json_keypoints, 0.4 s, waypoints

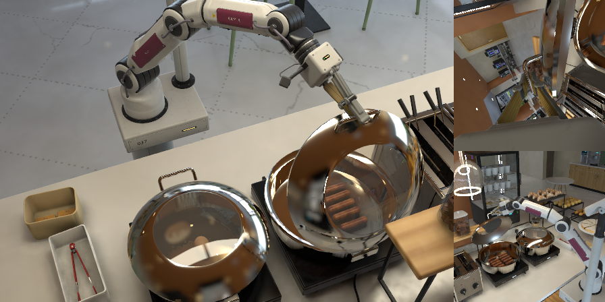R 728 384 529, 82 32 -47, -50 1 -87, 9. Camera 1410 -172 1390, -62 21 -76, 35 94 -2
{"arm": {"points": [629.3, 345.4, 585.1, 735.3, 383.5, 541.3, 721.0, 383.8, 516.3]}}

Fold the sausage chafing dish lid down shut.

{"arm": {"points": [546.1, 344.0, 545.7, 641.5, 383.2, 483.5, 629.2, 383.1, 467.8]}}
